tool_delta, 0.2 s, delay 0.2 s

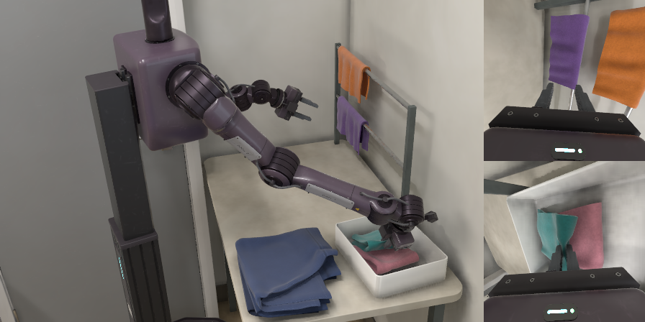R 354 1013 1334, -14 85 51, 23 52 -82, 8. L 193 815 1860, 85 50 20, 48 -87 11, 43. Base. Camera 1081, -3 47 88, 100 7 0

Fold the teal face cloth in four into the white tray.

R501521500507498501496 L500500500500500500500 B500500500
